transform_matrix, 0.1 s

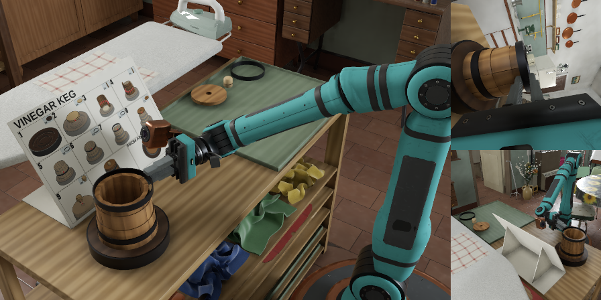R 549 334 158, 17 98 1, 0 -1 100, 16. Camera -172 965 938, 49 -63 -60, -79 -62 0
matrix: -0.985 -0.001 0.174 0.549 0.174 -0.010 0.985 0.334 0.001 1.000 0.010 0.158; gripper: 0.016

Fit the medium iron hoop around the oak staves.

matrix: -0.985 -0.001 0.174 0.549 0.174 -0.013 0.985 0.334 0.001 1.000 0.013 0.154; gripper: 0.000
